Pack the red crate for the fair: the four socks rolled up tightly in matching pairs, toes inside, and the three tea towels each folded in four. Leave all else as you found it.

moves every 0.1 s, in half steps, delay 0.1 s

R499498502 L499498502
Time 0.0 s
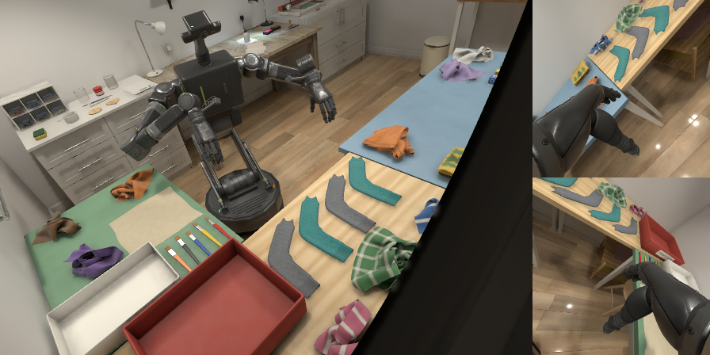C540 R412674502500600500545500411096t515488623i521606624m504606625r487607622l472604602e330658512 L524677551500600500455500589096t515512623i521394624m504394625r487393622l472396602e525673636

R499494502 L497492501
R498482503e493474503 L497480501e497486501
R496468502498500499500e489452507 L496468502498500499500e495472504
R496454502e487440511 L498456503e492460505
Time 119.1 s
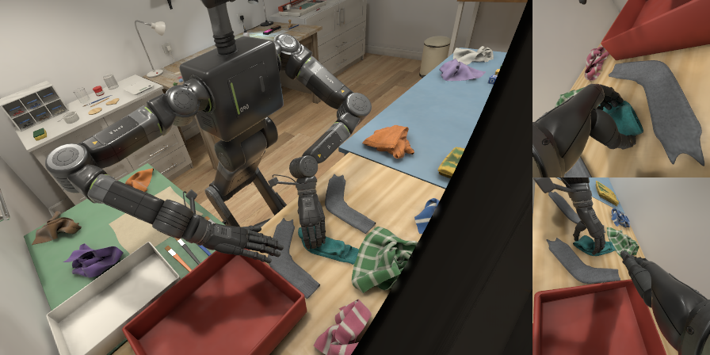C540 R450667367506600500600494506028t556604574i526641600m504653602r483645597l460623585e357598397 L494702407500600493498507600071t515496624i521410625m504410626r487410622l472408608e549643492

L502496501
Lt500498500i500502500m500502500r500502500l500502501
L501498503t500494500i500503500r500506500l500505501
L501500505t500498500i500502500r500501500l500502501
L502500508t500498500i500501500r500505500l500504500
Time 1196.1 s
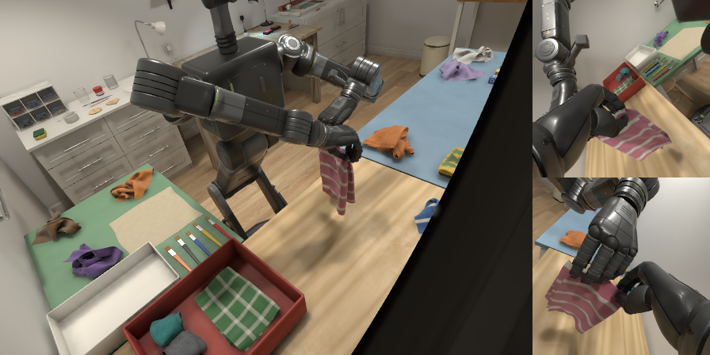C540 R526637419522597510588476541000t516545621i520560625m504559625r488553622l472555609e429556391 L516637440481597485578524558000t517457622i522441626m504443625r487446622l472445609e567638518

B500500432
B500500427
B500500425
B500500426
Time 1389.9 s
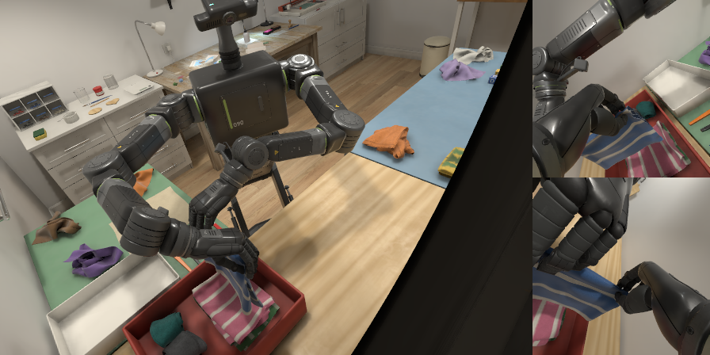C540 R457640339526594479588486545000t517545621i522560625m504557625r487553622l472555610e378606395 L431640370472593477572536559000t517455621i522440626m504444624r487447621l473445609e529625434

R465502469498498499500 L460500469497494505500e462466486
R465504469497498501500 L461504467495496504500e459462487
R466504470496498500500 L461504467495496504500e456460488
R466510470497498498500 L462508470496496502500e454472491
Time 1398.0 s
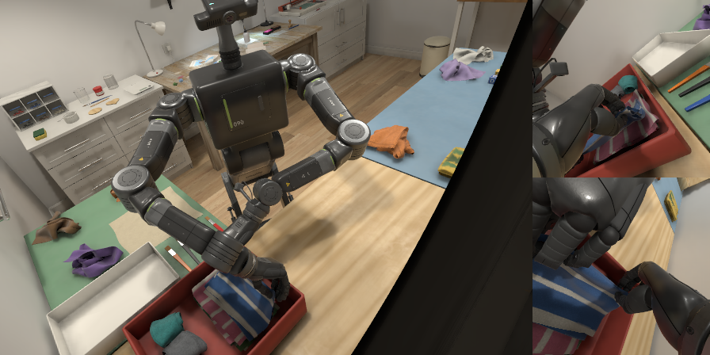C540 R465684348501594467575521562000t517545621i522560625m504557625r487553622l472555610e389618393 L437681376474594475568535564000t517455621i522440626m504444624r487447621l472445609e536638440

R480470483503506490500 L484474488
R478468482503506490500 L482472487499500502500e481476484
R477468479502506492500 L483472485
R477468479503506490500 L483472485
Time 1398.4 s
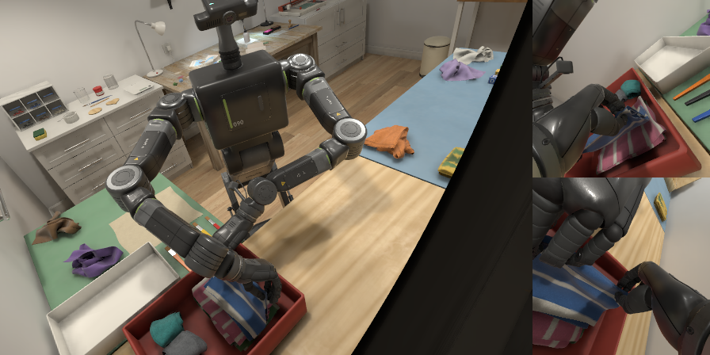C540 R461678344506595469579515559000t517545621i522560625m504557625r487553622l472555610e385618394 L434676373473593475568536564000t517455621i522440626m504444624r487447621l473445609e532634438

R479468480503506490500e487490502 L481470484497500501500
R478470482503506490500 L480470483496500502500
R478470482503506490500 L480470483
R476468481502504489500 L480470483498500503500
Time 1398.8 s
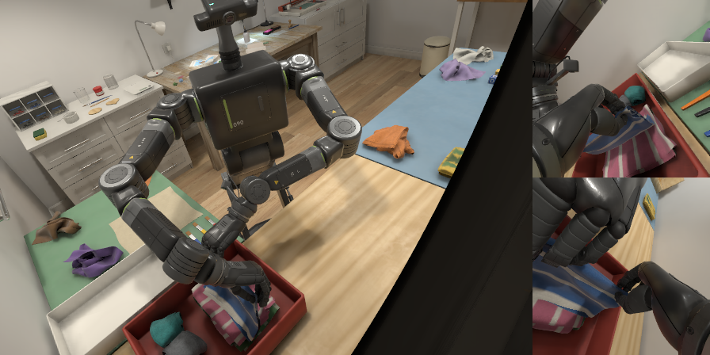C540 R456672340511595471582507556000t517545621i522560625m504557625r487553622l472555610e382616394 L429671369473593474568538563000t517455621i522440626m504444624r487447621l473445609e528630435

R476468481502504489500 L478468482
R476468481504506489500 L478470482496500502500
R477470479503506490500 L478470482496500502500
R477470479503504490500 L476470481
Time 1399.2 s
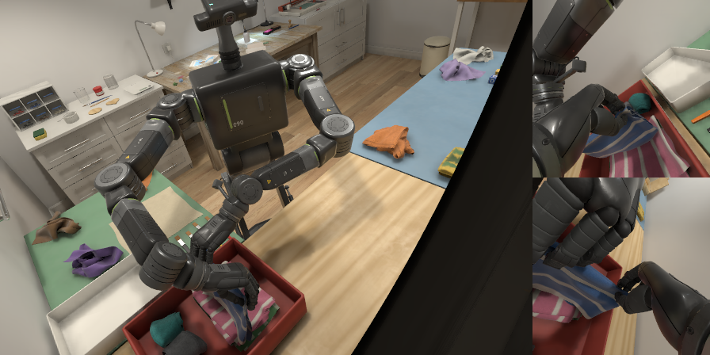C540 R451666335518595473585499553000t517545621i522560625m504557625r487553622l472555610e380616395 L425665365471592473567540563000t517455621i522440626m504444624r487447621l472445609e523627433

R477472479502504489500 L477472479496500502500
R475474480502504489500 L476474481
R475476480502504492500 L475474480
R476476478503504495500 L476474478
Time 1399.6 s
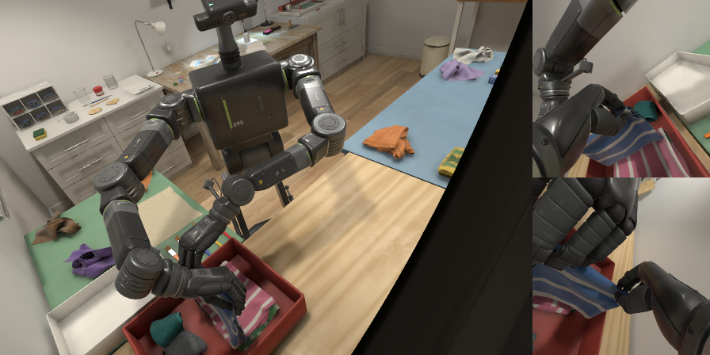C540 R446660330524594474586491550000t517545621i522560625m504557625r487553622l472555610e379615395 L419659360470591471567542562000t517455621i522440626m504444624r487447621l472445609e517624431

R477478479502502497500 L477478479
R481482481502502497500 L480482483e463482496
R485486486 L484486488
R489488491501500498500 L488488493
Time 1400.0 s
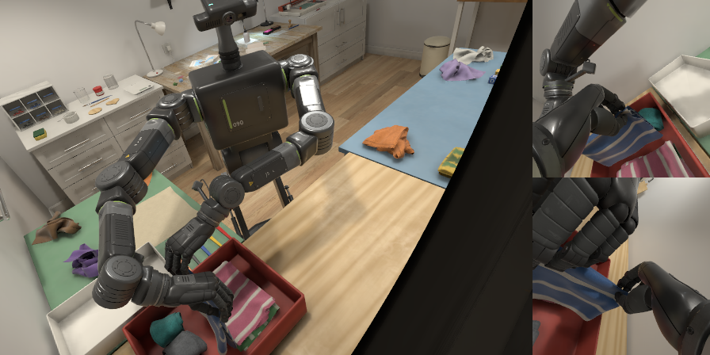C540 R441656325527593476587487548000t517545621i522560625m504557625r487553622l472555610e383614394 L414655355470591471567542562000t517455621i522440626m504444624r487447621l472445609e509620430

L494492499
R499496502
hold
hold
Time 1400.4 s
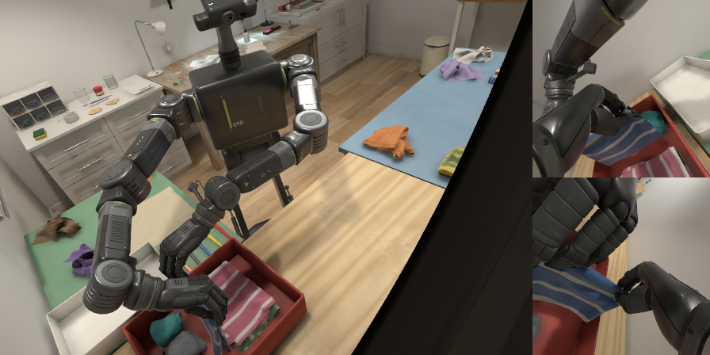C540 R439655324528593477586486548000t517545621i522560625m504557625r487553622l472555610e385613393 L412654353470591471567542562000t517455621i522440626m504444624r487447621l472445609e506619430

R502504504 L501502503
R502512504 L501506503
R502520504 L501512503
R502524504 L502514504
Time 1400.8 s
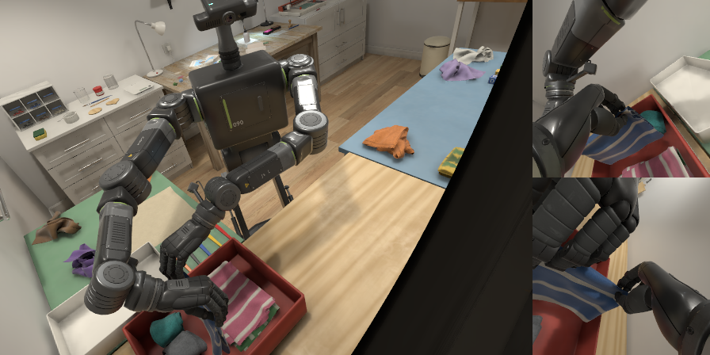C540 R439657324528593477586486548000t517545621i522560625m504557625r487553622l472555610e385614393 L412655353470591471567542562000t517455621i522440626m504444624r487447621l472445609e506619430

R504524505499500502500 L503518507
R505522508498500503500 L507518509
R512520514497498505500e491504504 L512518514
R520516521496498507500e485500502 L518518520
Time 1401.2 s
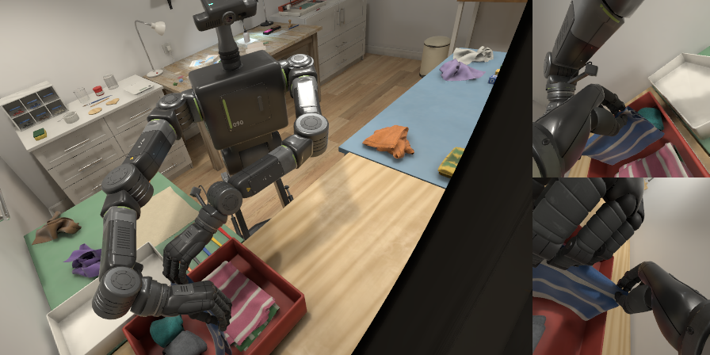C540 R440662324527593476587487548000t517545621i522560625m504557625r487553622l472555610e385617394 L413659353470591471567542562000t517455621i522440626m504444624r487447621l472445609e506622430

R522514522496498507500 L521520524
R522516522495496509500 L519520523
R523518521495496509500 L518520520503500499500
R521518520496496511500 L518518520
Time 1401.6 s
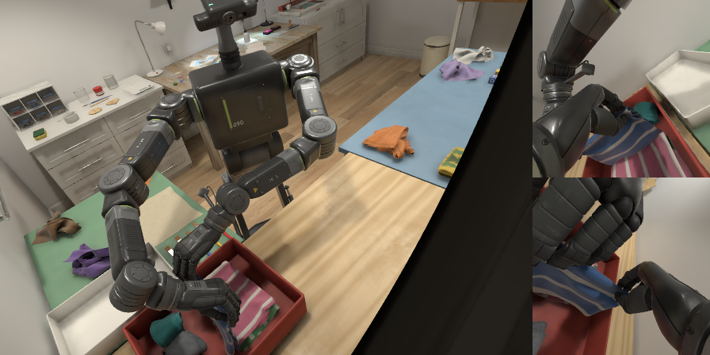C540 R444666328522594474586493551000t517545621i522560625m504557625r487553622l472555610e382617394 L417664357470591471566542562000t517455621i522440626m504444624r487447621l473445609e512625431

R521518520496498511500 L520518521501500498500
R521516520497498510500 L521518520501500498500
R520516521497496510500 L520518521
R523516521496496511500 L518518520501500498500e519504504
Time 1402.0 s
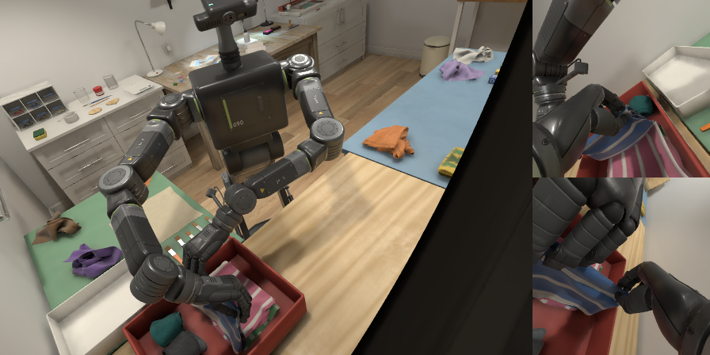C540 R448671331516595472585502552000t517545621i522560625m504557625r487553622l472555610e381617394 L421668361470591472567541562000t517455621i522440626m504444624r487447621l473445609e517629432

R523518521496496511500 L518518520502500497500e519504504
R521518520496496511500 L519516519e517508506
R521520520494496510500 L519518519
R523516521493494512500 L518518520
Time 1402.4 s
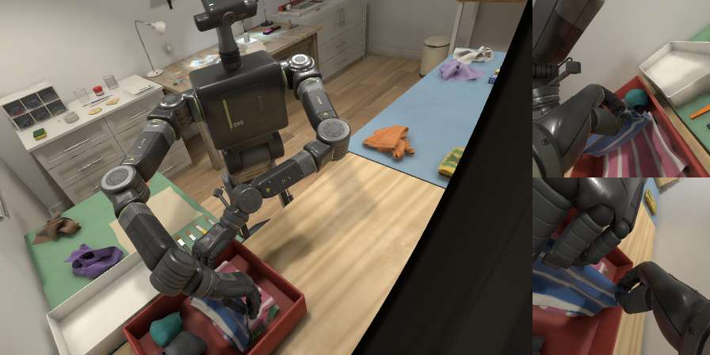C540 R451675335509595469583510555000t517545621i522560625m504557625r487553622l472555610e383618394 L424673364472592473567539563000t517455621i522440626m504444624r487447621l473445609e521631434

R520520521494494513500 L520520521501500498500
R521518520494494513500 L518518520
R521518520494494513500 L519518519
R521518520496494511500e522494495 L519516519
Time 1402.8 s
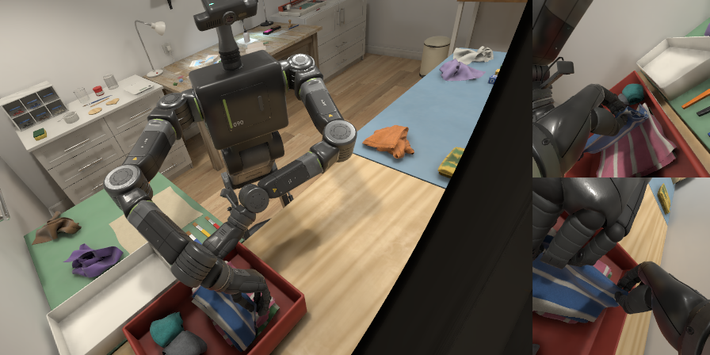C540 R455680339501594466579520558000t517545621i522560625m504557625r487553622l472555610e386617394 L428677368473592474568538563000t517455621i522440626m504444624r487447621l472445609e526634436

R518516520494496510500 L519514519
R516512519495496509500 L516512519501500498500
R514508515496496507500 L512508514
R510506511 L510506511
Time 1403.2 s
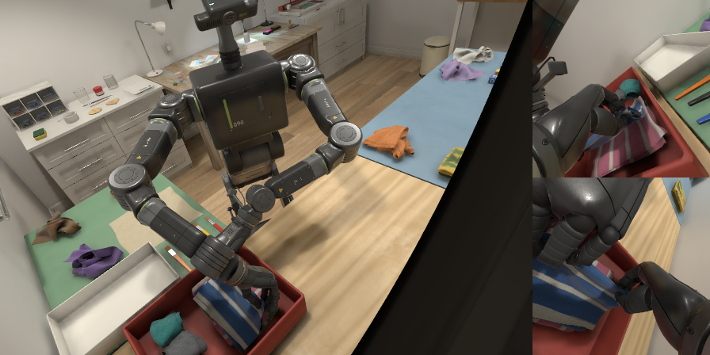C540 R459684342495592462575528559000t517545621i522560625m504557624r487553622l472555610e389616393 L432681372473593474568538563000t517455621i522440626m504444624r487447621l473445609e530638438

R506502506499500502500
hold
hold
hold
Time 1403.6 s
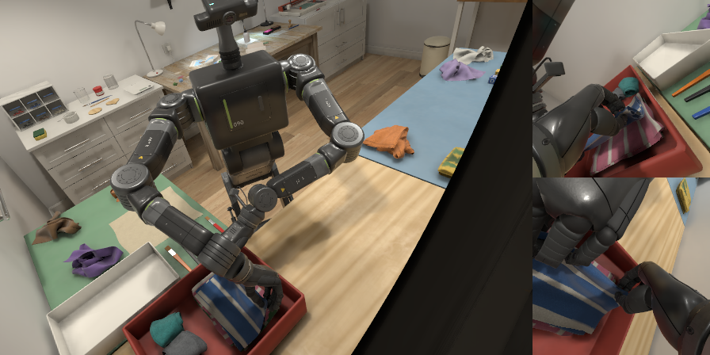C540 R460685343494592461574530560000t517545621i522560625m504557624r487553622l472555610e390616393 L433682373473593474568537563000t517455621i522440626m504444624r487447621l473445609e531638439

R502498504t500512495i499488496m500496498l500501500 L502496504t501488495i499513495
R504498505t499503499i499493498m500499500r500503500l500504500 L503496507t500497499i499508497m500500499r500496501l500496500
R506498506503500499500t498492502i499499499m500503500r500507500l500506500 L505498508t499508502i499501499m500496501r500492500l500493500
R506496506505500496500t498488503i499501500m500504501r500507500l500506500 L508498507503500499500t498512503i499500500
R507496509505500491500t498484503i500505500m500507501r500508500l500507500 L508498507504500498500t499516503i499495500m500492501r500492500l500493500
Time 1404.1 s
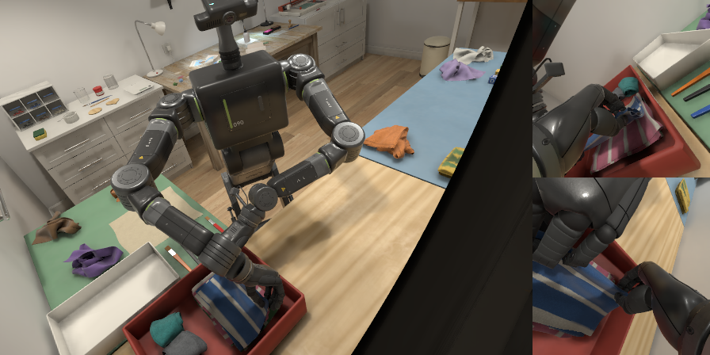C540 R461685344494592462574529560002t516542622i521559625m504559625r487558622l472560610e390617393 L434682373473593474568537563002t516458622i521441625m504442624r487442622l473441609e532638439

R505496508505500491500t499490502i500504501m500503501r500503500l500504500 L507496509t499509501i500497500m500497500r500497500l500496500
R505498508506500494500t500492500i500506500m500505500r500506500l500507500 L507498509502500497500t500508500i500494500m500494500r500494500l500493500
R507498509506500494500t500499500i500501500m500501500r500502500l500502500 L507496509t500501500i500499500m500499500r500498500l500497500
R509496508507500492500t501496500i500505500m500505500r500506500l500506500 L508496507502500497500t500505500i500495500m500495500r500494500l500494500
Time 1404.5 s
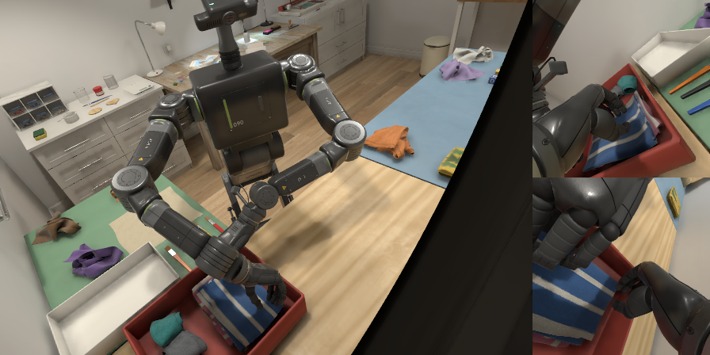C540 R462685345499594466576522561021t515529624i521564625m504564626r487564622l472567610e389618393 L435682375475594477569534564020t515471624i521436625m504436625r487436621l473434609e533637439

R508494507505500491500t500499500i500502500m500502500r500502500l500502500 L509496508t500502500i500497500m500498500r500497500l500498500
R507492509504500493500t500496500i500505500m500505500r500505500l500505500 L508492510501500498500t500505500i500495500m500495500r500495500l500495500
R505490508506500494500t500497500 L508488510t500503500l500497500
R505482508 L507480509
